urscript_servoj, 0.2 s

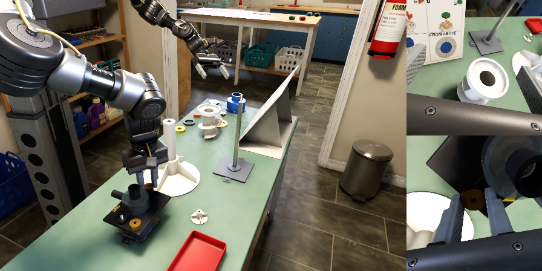R joints 51 43 -89 88 -61 -27 -4, 426 -326 845, 0 0 -100, -74 -67 0, 27. L joints 23 50 -48 90 -23 11 -128, 550 246 985, 53 -74 -41, -76 -63 17, 110. Torso joints 939. Base. Camera 649 -891 1356, -11 86 -51, 99 14 2
servoj([0.8868, 0.7505, -1.5534, 1.5414, -1.0719, -0.4687, -0.0721]) # right
rq_move(193) # right
servoj([0.4037, 0.8706, -0.8368, 1.5682, -0.4005, 0.1932, -2.2355]) # left
rq_move(0) # left
set_torso([0.939])
set_base([0.000, 0.000, 0.0000])

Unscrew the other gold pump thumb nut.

servoj([0.8756, 0.7484, -1.5331, 1.5393, -1.0826, -0.4748, 0.1324]) # right
rq_move(158) # right
servoj([0.4038, 0.8708, -0.8367, 1.5691, -0.4006, 0.1925, -2.2350]) # left
set_base([0.000, 0.000, -0.0004])
